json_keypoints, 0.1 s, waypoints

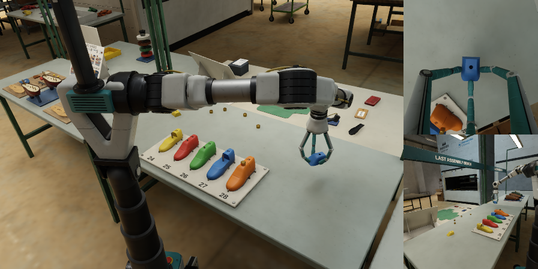R 249 -711 112, 0 -1 -100, -100 6 0, 41, tips 0 -30 199, 25 16 199, -17 10 198. Base. Camera -789 -514 954, 80 19 -57, 17 -98 -10
{"arm": {"points": [249.0, -709.1, 232.4, 279.2, -712.8, 112.4, 218.7, -708.9, 112.4], "thumb": [0.0, -30.3, 199.2], "index": [25.2, 16.2, 199.4], "middle": [-17.2, 10.0, 197.7]}, "base": [0.0, 0.0, 0.000]}

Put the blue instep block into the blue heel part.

{"arm": {"points": [254.3, -616.2, 236.2, 276.7, -615.4, 116.1, 231.0, -616.8, 116.3], "thumb": [0.0, -23.4, 198.0], "index": [17.6, 7.2, 197.2], "middle": [-16.8, 9.6, 197.6]}, "base": [-0.3, 0.3, 0.000]}
